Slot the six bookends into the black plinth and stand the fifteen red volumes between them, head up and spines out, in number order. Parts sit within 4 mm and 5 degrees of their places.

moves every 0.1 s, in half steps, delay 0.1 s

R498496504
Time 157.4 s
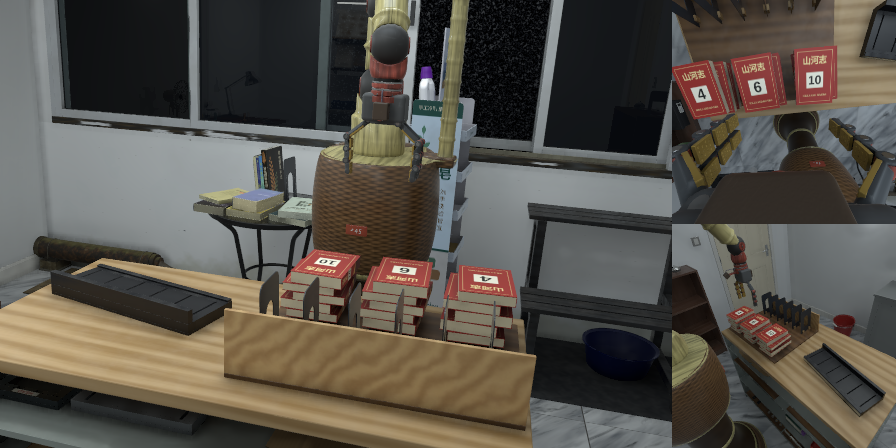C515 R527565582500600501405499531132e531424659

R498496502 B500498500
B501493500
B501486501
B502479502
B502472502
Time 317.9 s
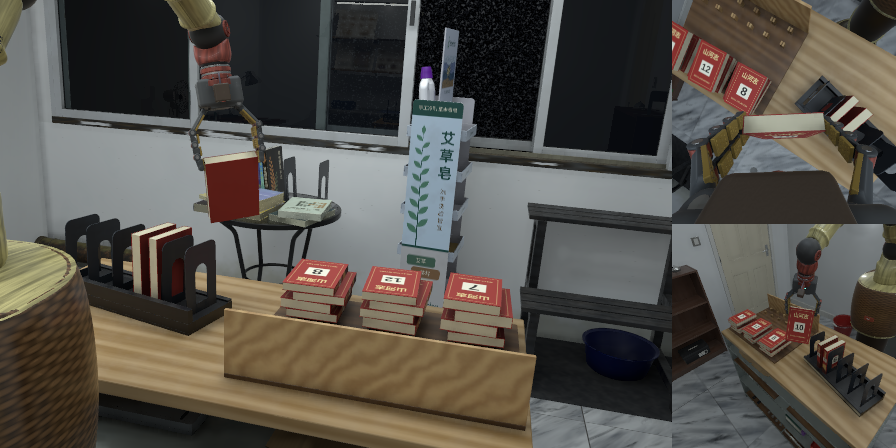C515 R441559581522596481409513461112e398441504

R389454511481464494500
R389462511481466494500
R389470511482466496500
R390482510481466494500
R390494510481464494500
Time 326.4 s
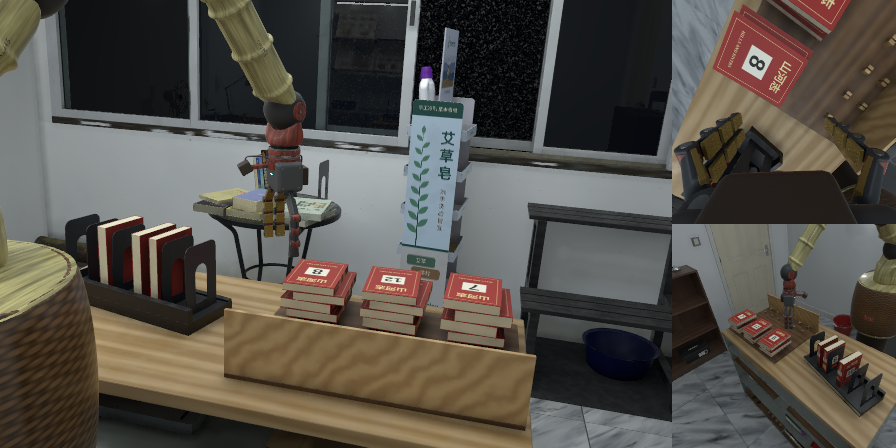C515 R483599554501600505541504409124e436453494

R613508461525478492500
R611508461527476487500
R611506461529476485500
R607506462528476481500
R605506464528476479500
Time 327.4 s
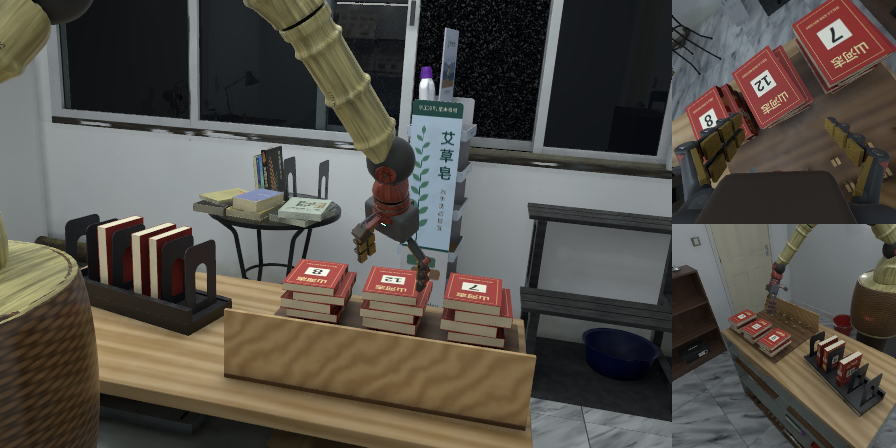C515 R537604537513585551577523441124e462470469

R586504472523478472500
R584502474523478470500
R582502474523478470500
R574502475521478470500
R566502478517480472500
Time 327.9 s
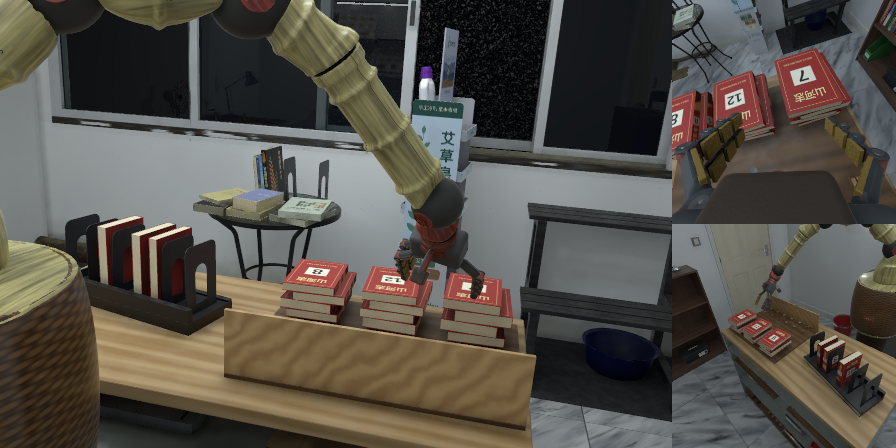C515 R559606530520569569591512461124e472487458

R553500483516484478500
R541498488512488483500
R527498491509492487500
R516496495505496491500
R504496496504498496500
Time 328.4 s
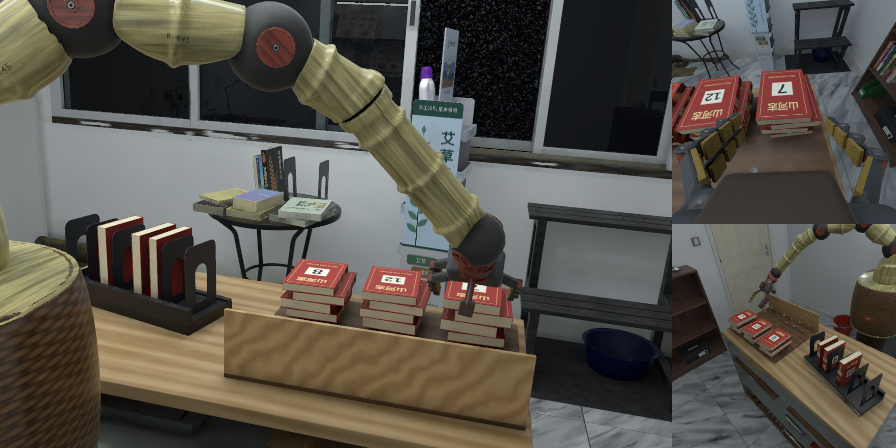C515 R571607527521559578596502473124e476498454

hold
hold
hold
hold
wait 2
R494496501
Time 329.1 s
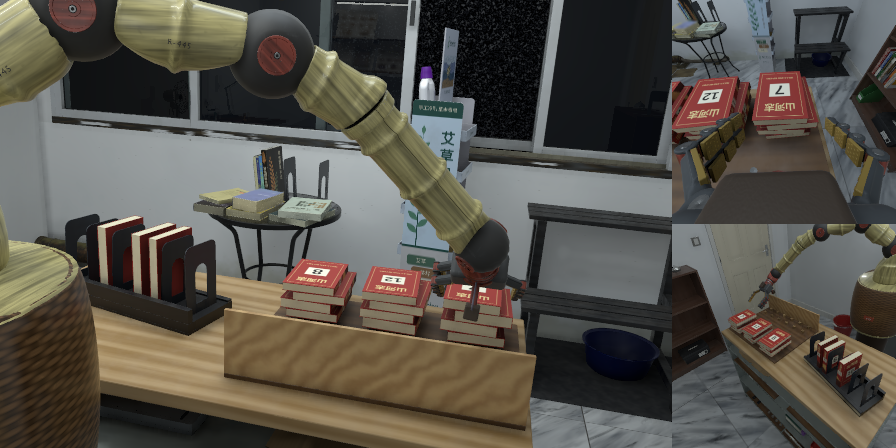C515 R572607526521558579596500473124e477499453

R492496501
hold
Re527478509
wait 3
R496494498
hold
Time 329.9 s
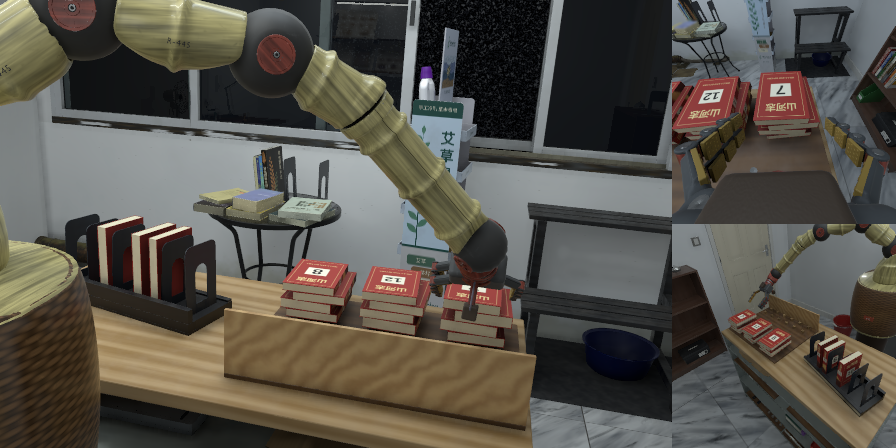C515 R571607527521558579596500473124e477499453

hold
hold
R498502504500500500504
R499508510
R498520520
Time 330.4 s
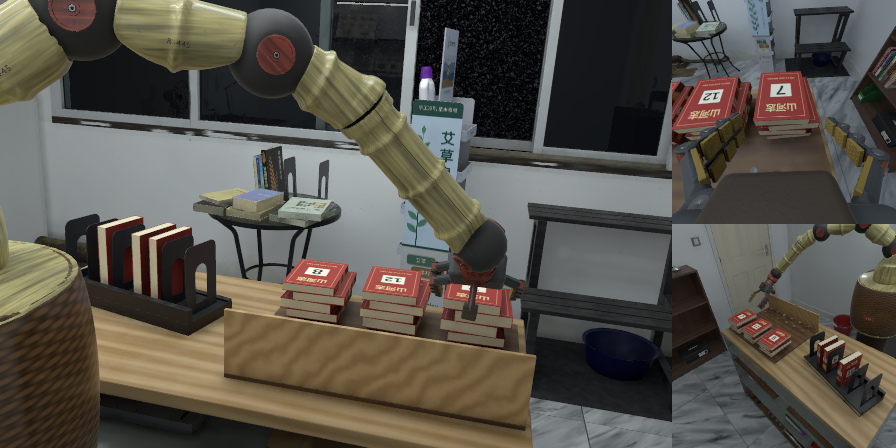C515 R571608528521558579596501474124e477500454

R499528528
R499534534
R503530536502502498500
R503526534
R503520528
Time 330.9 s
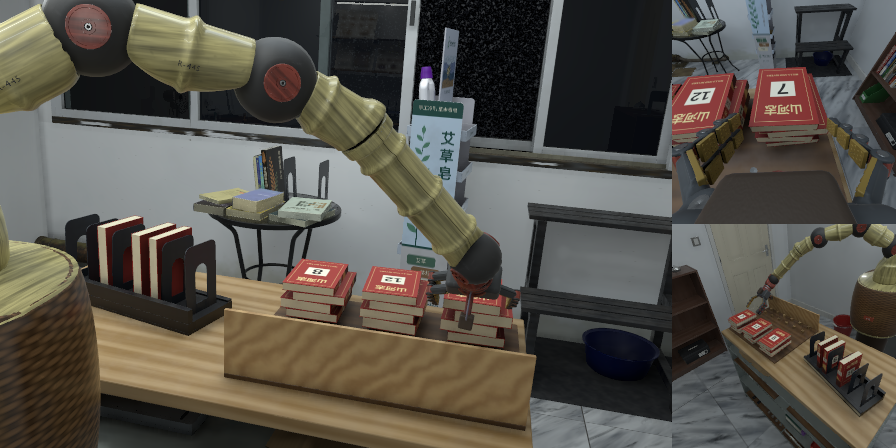C515 R572617536522557579596500473128e478509459

R502510518
R499504510
hold
hold
R498494498
hold
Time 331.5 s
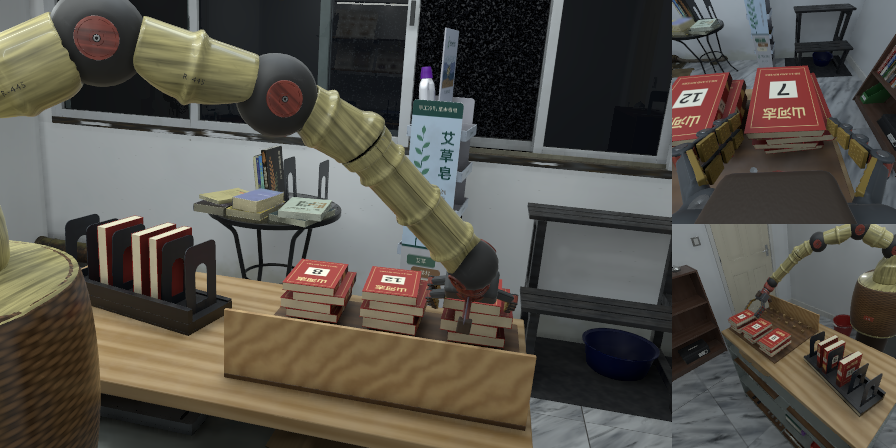C515 R573619539522557579596500473128e478513461

hold
R498496498500500500460
R496494498500500500460
R496494498500500500460
hold
R498496498500500500460
R498496498500500500460
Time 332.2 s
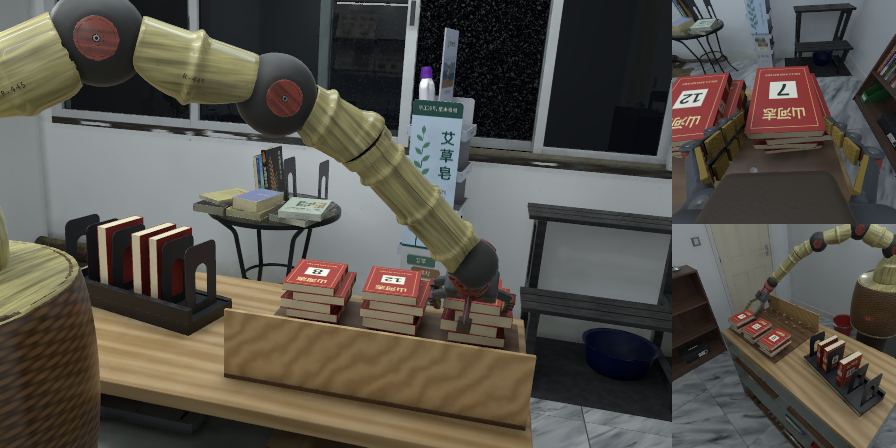C515 R573619539522557579596500473113e478513461

R496496498500500500460
R496496498500500500490
R496494498498500500490
R496490498496500500490
R498484500492500503500
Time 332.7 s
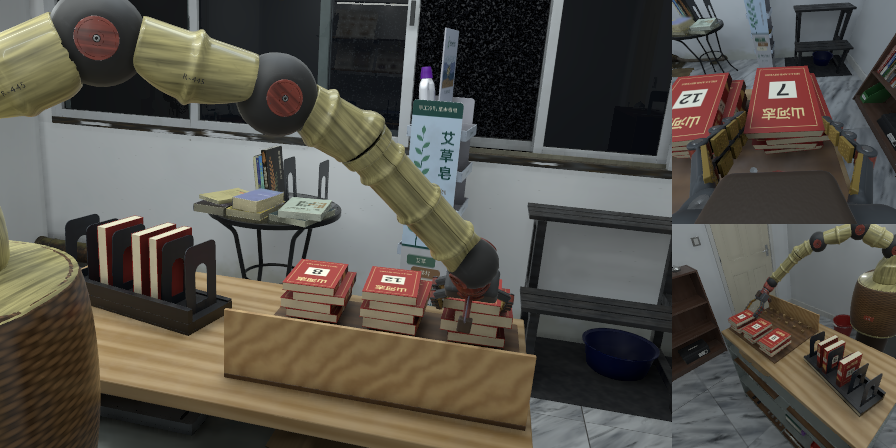C515 R573619539522558578596500473113e478512461

R498476502484500504500
R498466504478500506500
R497458508475500508500
R497450510471498509500
R497440510471498507500
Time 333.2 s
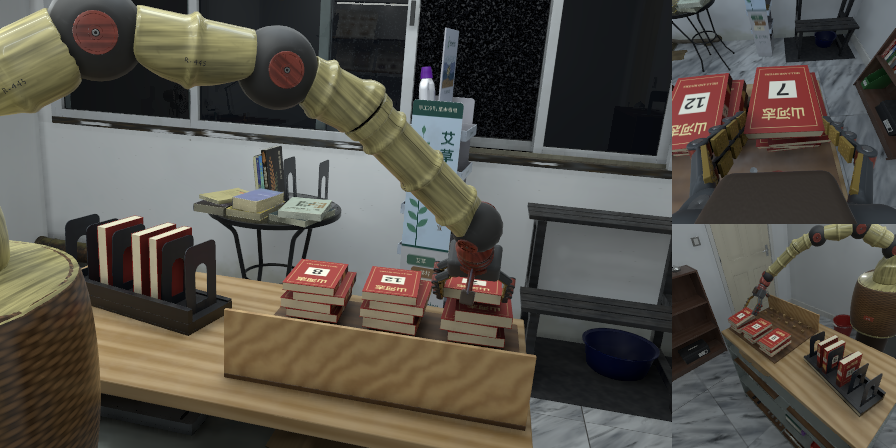C515 R573612541518573566596501473113e478501466

R493434511472498505500
R479432512476498502500
R461434512478494500500
R443436513482490498500
R425438515484486496500
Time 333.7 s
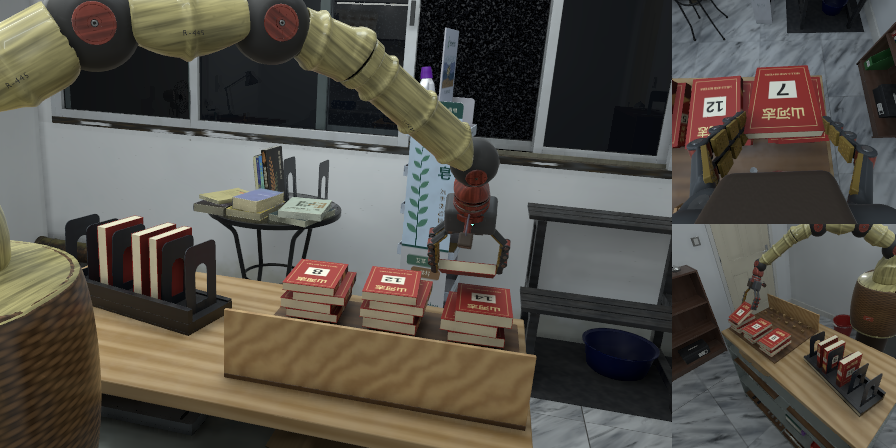C515 R567598544514586549597497478113e472485472

R407446519483482494500
R395450520481480492500
R388454523479478492500
R384454523479478492500
R384456523479478492500
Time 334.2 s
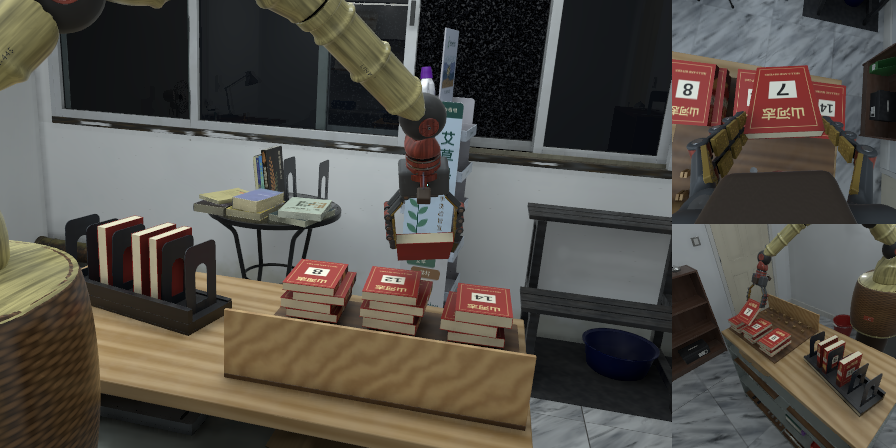C515 R543587549514592536599487495112e456464478

R383458521481478492500
R383458521481478492500
R383460521479478492500
R384460523479478492500
R382462523479478492500
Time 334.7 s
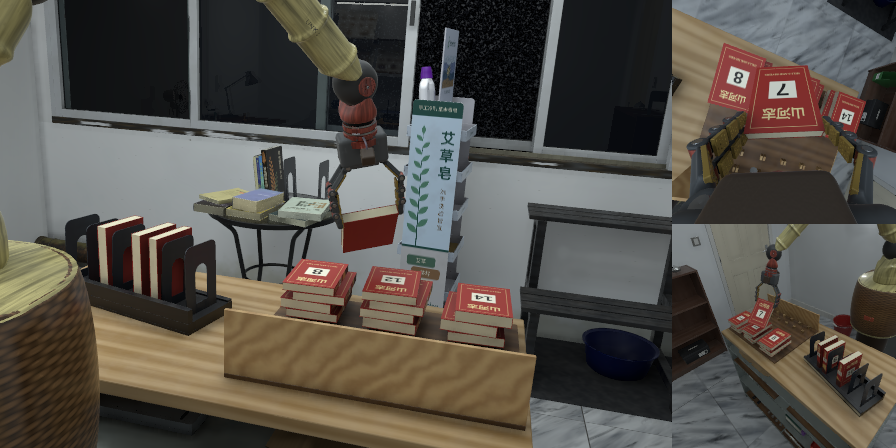C515 R515578555517596522596479517112e437449482

R381462521479478492500
R383460521479478492500
R381462521479478492500
R381462521479478492500
R381464521479478492500
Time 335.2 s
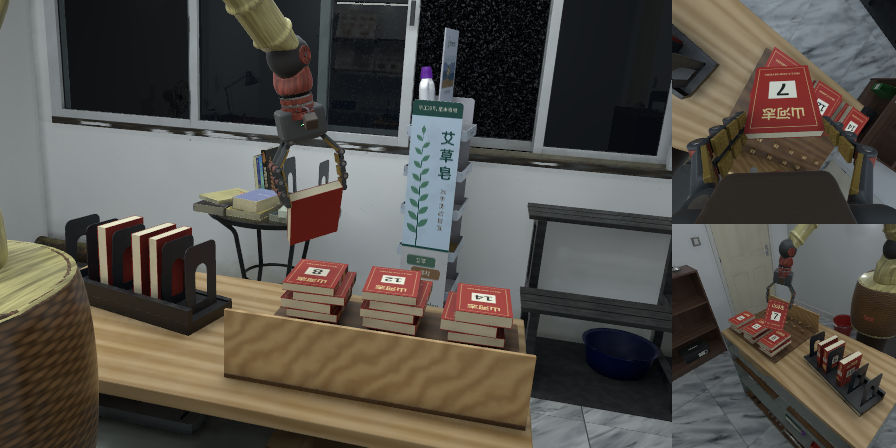C515 R487569561523597507589476539112e419440486

R383462521479478492500
R383462521479480492500
R383462521479480492500
R383462521481478492500
R381466521479478494500
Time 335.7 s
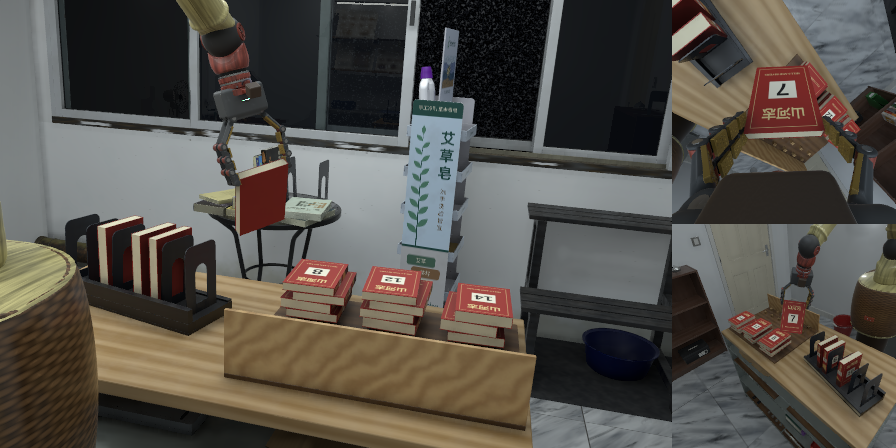C515 R459561567531595495578478558112e403435489

R381470519479478492500
R381474521479478492500
R381480521479478492500
R381484521479480492500
R383490521479480492500
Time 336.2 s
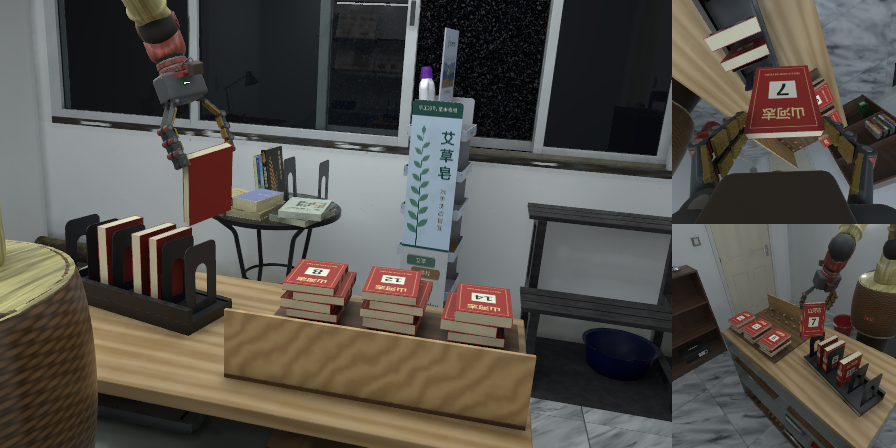C515 R430555573540590484564485575112e388436494

R386492523481478492500
R389496521481480492500
R401500517483482494500
R415504514485484495500
R437506510488488497500
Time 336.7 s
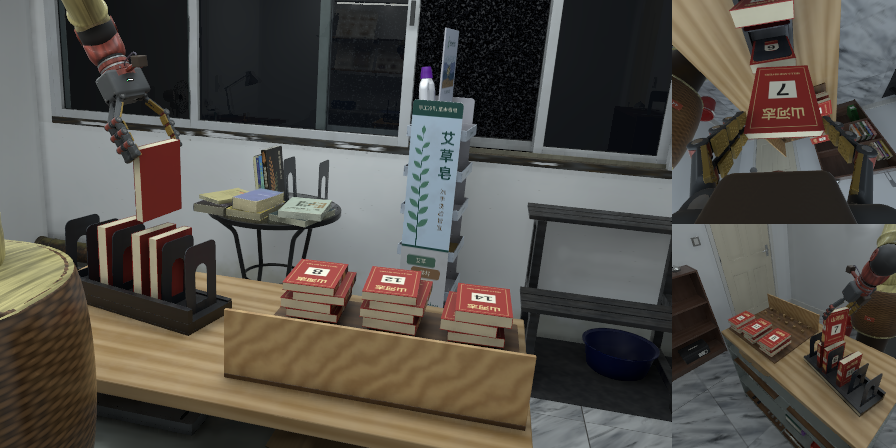C515 R403556578550584478550493586112e374441502

R454504506492492497500
R474506502494494499500
R488504499
hold
R500498496
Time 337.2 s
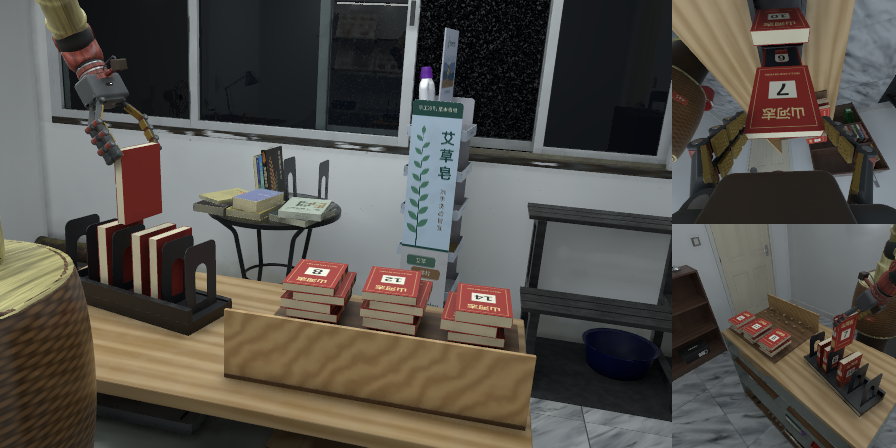C515 R396558580552582476546497589112e370444505

R502496498
hold
hold
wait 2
R504496496
R505496493
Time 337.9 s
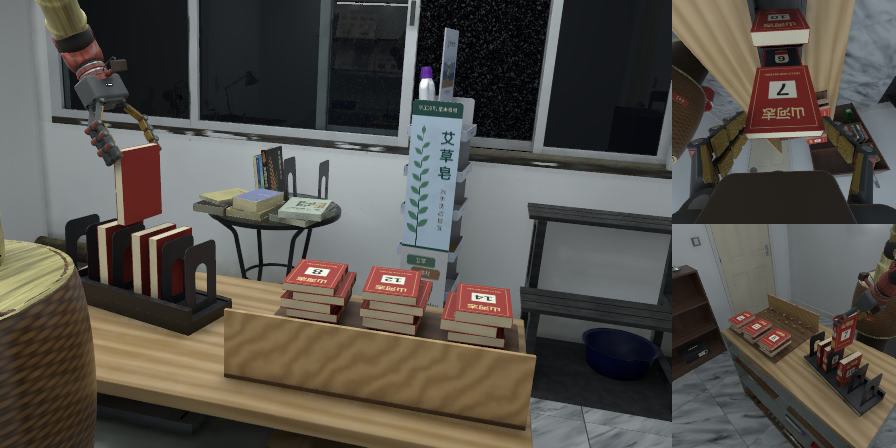C515 R396558580552582476546497589112e370445506

hold
R504494496
hold
hold
R502496498
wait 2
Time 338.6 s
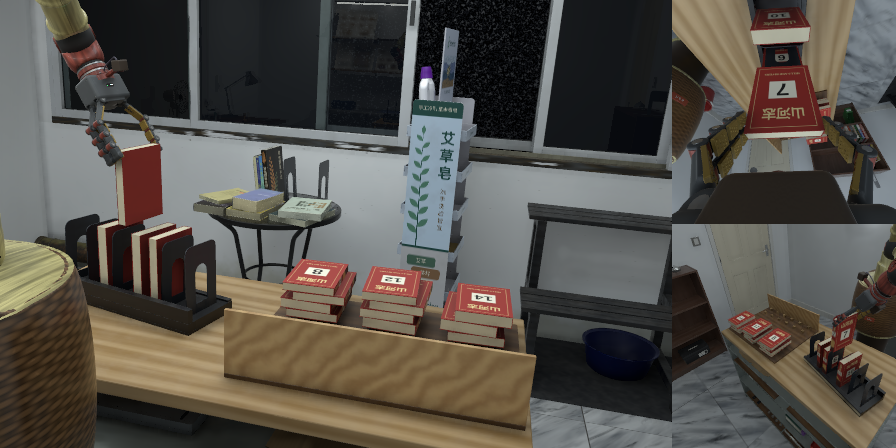C515 R397558579552582476546497589112e370444505

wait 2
R502500498
R500506498500500498500
R498520500
R498534500500500498500
R500552500500500498500
R502566498
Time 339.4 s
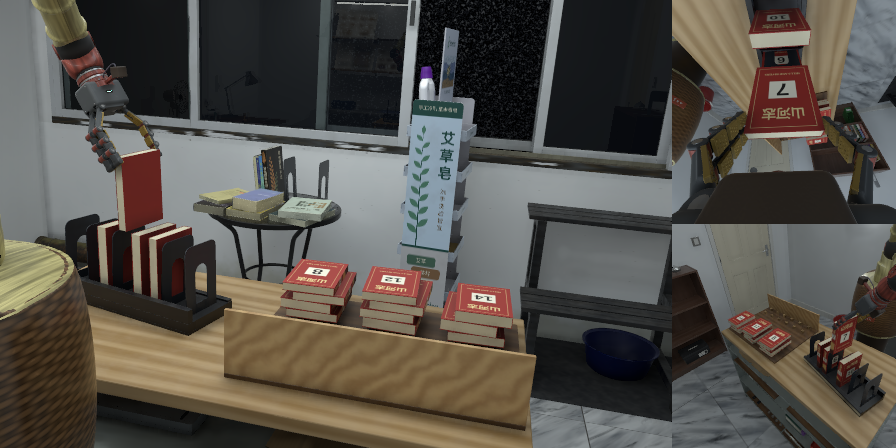C515 R396564580553581476546497589112e369449509

R506576495
R507582493
R509584493
R509582493
R509574493
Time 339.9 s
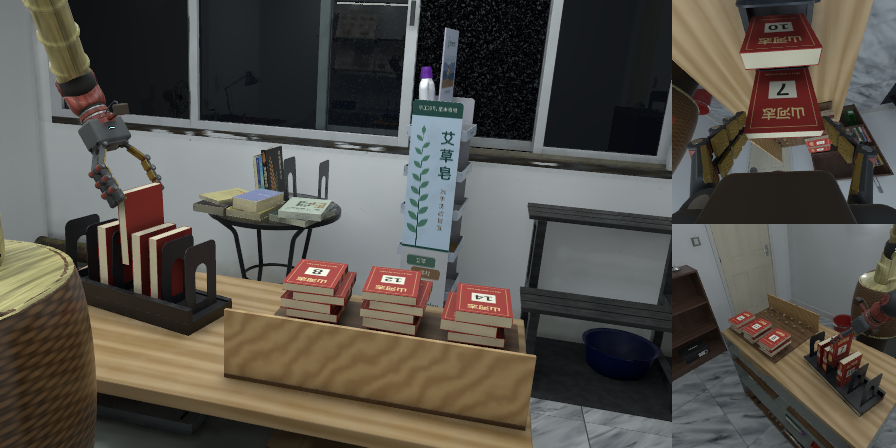C515 R397584579554581475546497589112e369459517

R507564493
R506550495
R503538494
R502524496
R502514496
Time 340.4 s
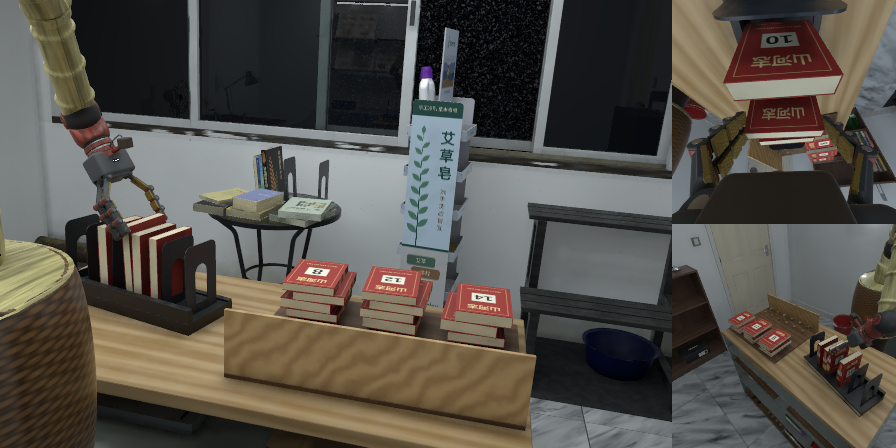C515 R398599579553581476546497589113e369467521

R502506498
R502504498
hold
hold
hold
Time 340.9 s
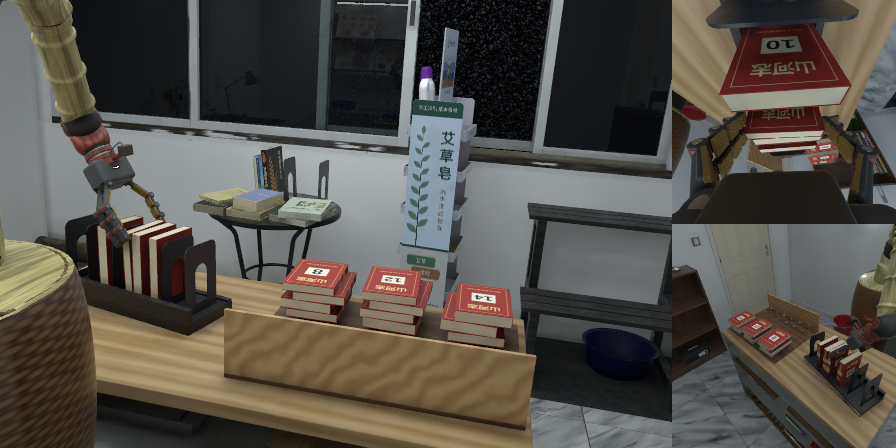C515 R398602579553581476546497589113e369468522

R502496496500500500511
hold
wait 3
R502494498
hold
R502494500498500500500
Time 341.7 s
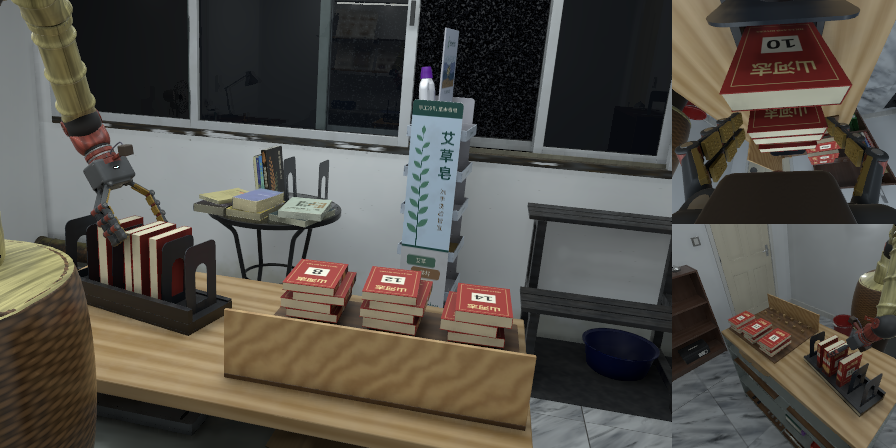C515 R399601579553581476546497589124e369468522

R504494500496500502500
R504494500494500503500
R504490500
R502486498
R502476498
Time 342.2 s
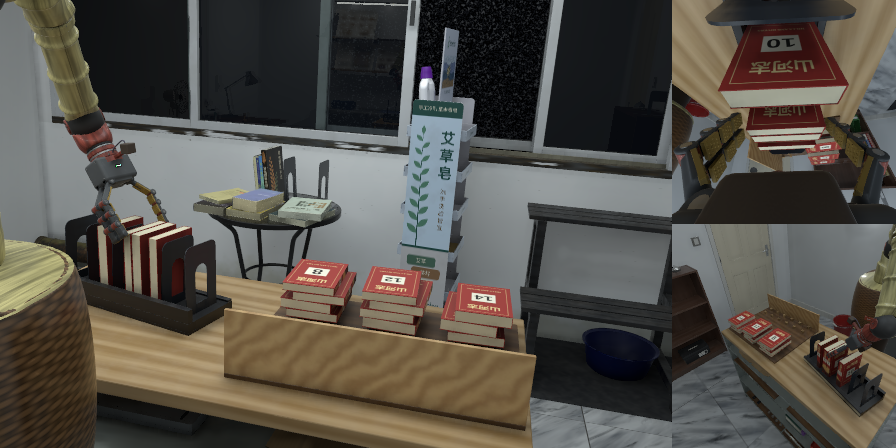C515 R399600579552581473546500589124e369468522

R502468496
R507460493502502504500
R517456490503506506500
R529456487505510510500
R541464484507512513500
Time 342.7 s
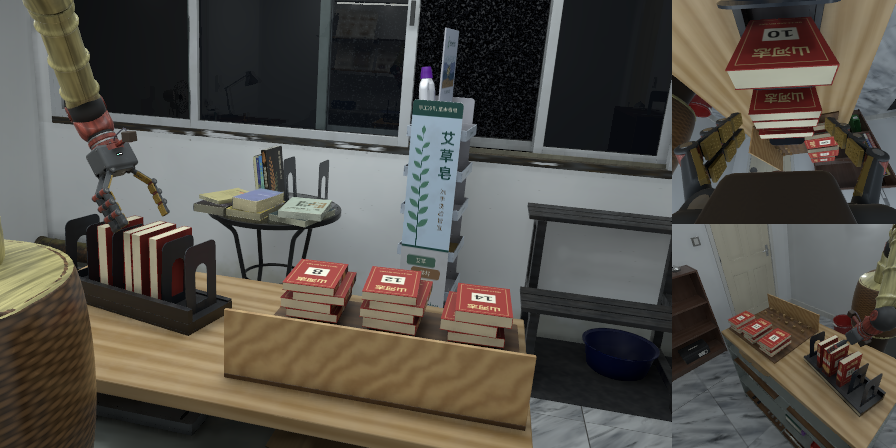C515 R401592578550582473548500588124e373461518

R552474479510516517500
R564482474512522521500
R571492469514526525500
R577498469518528524500
R579502468518530522500
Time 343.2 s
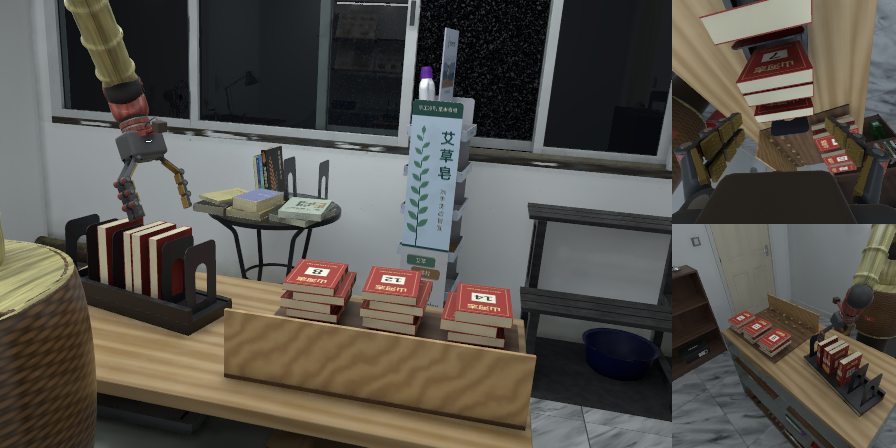C515 R415588573530592475562501578124e388452510

R578502471520530522500
R578504471520530520500
R578506471522530518500
R577506469524530516500
R576506471525530514500
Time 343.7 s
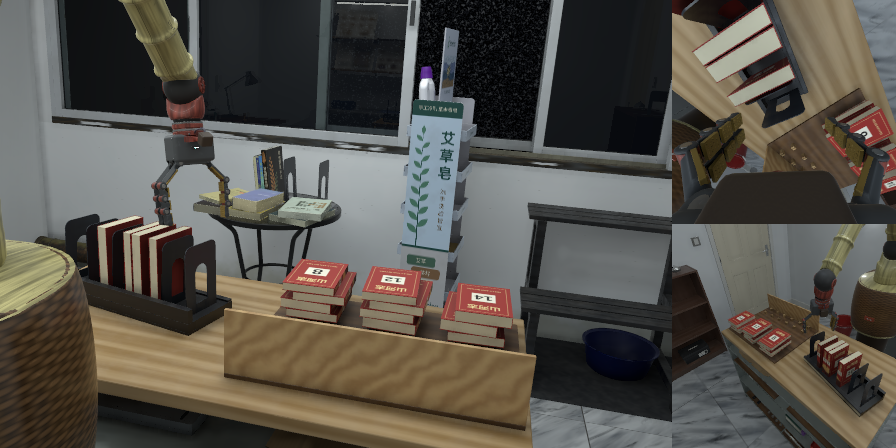C515 R434590566508599487580501559124e405447501

R574506471527530511500
R570506473527530509500
R568506473529528507500
R566506474529528505500
R566506476531528505500
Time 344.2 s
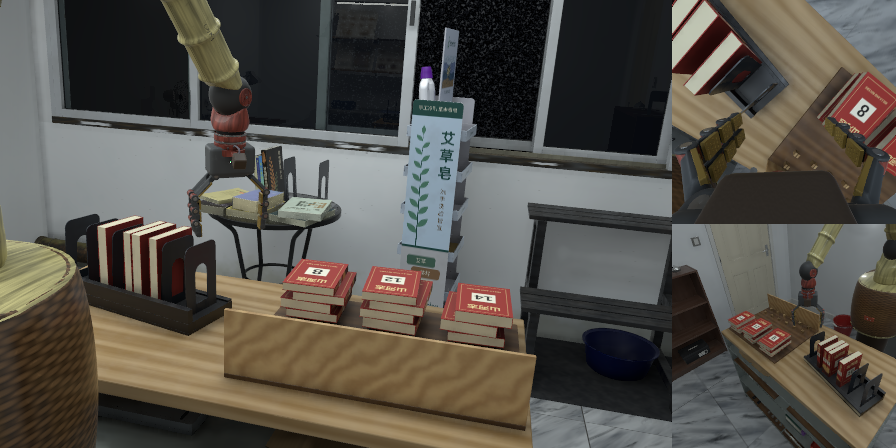C515 R451592560498600507592499539124e415446492

R562506476533526505500
R560510476534524503500
R558512476534524501500
R554518479534524501500
R552520481534524501500
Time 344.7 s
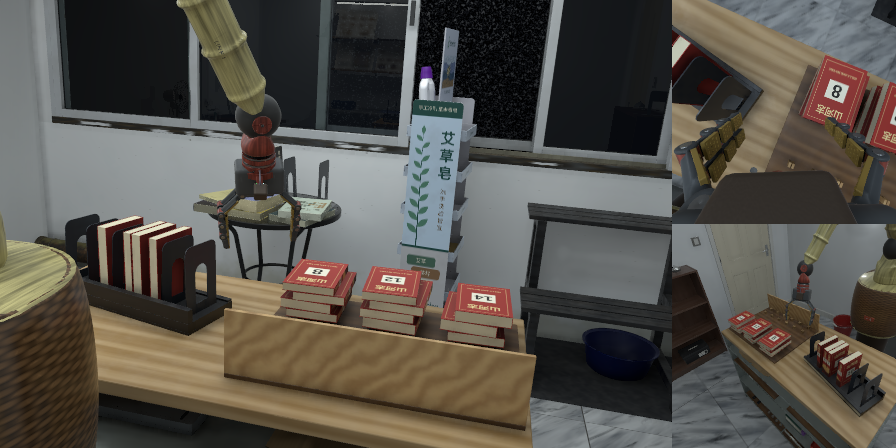C515 R468596554500593537599495514124e424449479

R548524481536522501500
R547526484538520500500
R545528484538520500500
R545526484538518500500
R543524484536518501500
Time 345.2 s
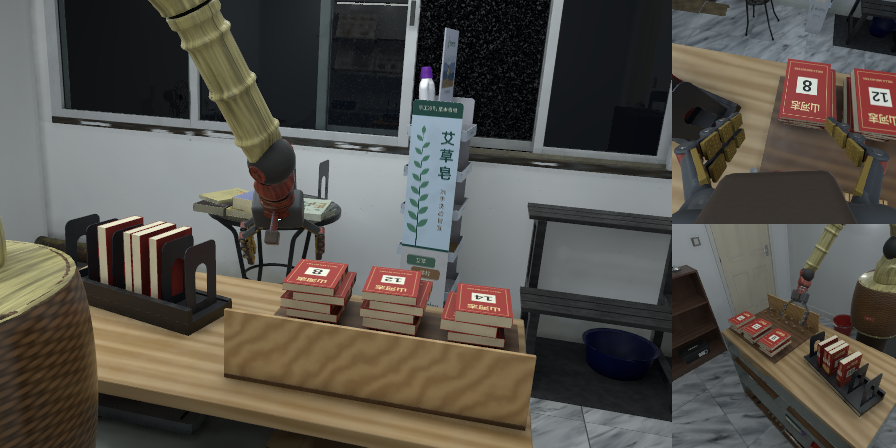C515 R480603550507579561600496495124e425464468

R539522486534516499500e520564478
R531516489530514499500e527546491
R523512492524510498500e528536497
R514506495516506498500
R506502495510504499500
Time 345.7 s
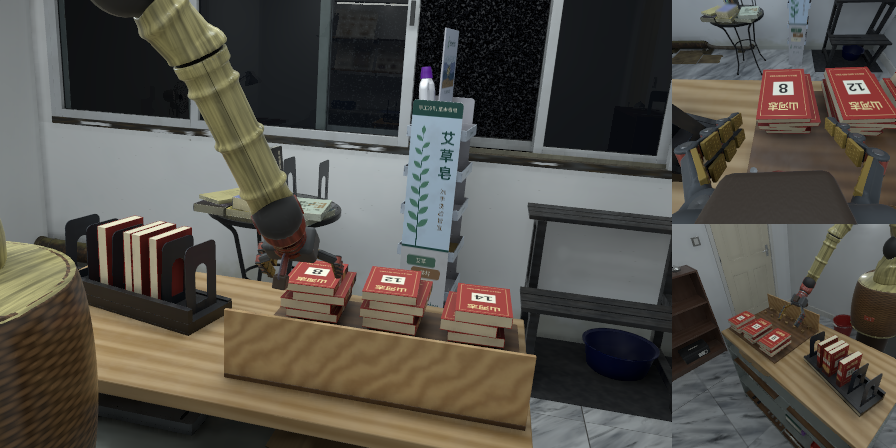C515 R490609547516560578598500481124e430479462

R502496498506502499500
hold
hold
hold
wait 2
R494496501
